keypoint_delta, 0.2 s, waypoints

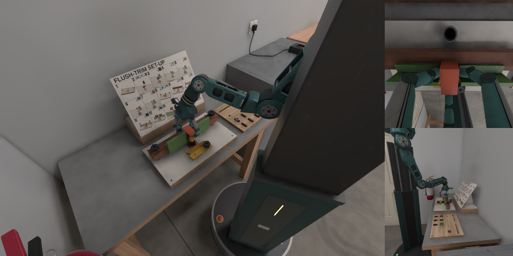R -47 605 566, 3 100 -5, 99 -2 17, 54, tips 0 -27 153, 26 15 152, -42 24 152. Base. Camera 709, -3 72 69, 100 5 0

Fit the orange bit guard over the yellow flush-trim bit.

R500500499497501500506500501t500499500i501500500m499500500 B500500500
